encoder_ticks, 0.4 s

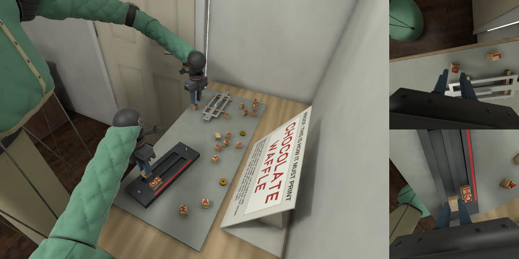R joints 50 39 -83 129 -134 99 31, 504 -78 81, 12 -9 -99, 80 -58 15, 19. L joints 48 62 -69 109 67 -80 -2, 665 382 70, 0 -1 -100, 74 68 -1, 28. Torso joints 870. Base. Camera 697 -542 709, -3 74 -67, 100 5 1
2614,2497,1102,3517,529,3170,2405,19,2598,2759,1261,3293,2812,1138,2026,28,870,0,0,2048

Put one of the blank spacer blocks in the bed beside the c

2609,2500,1099,3514,517,3158,2403,13,2598,2759,1261,3293,2811,1138,2027,28,870,0,0,2048
